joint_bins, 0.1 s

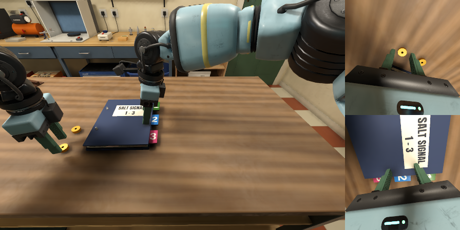R joints 152 7 -121 71 -48 66 142, 599 4 41, 2 21 -98, 100 -4 1, 60. L joints 143 47 -101 102 -77 90 150, 530 245 36, -1 1 -100, 99 11 0, 40. Torso joints 272. Base. Head -11 41. Camera 237 -16 340, 74 -14 -66, -19 -98 0

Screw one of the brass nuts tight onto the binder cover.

128 128 128 128 128 128 128 138 126 129 128 129 126 125 128 92 128 128 128 128 128 128
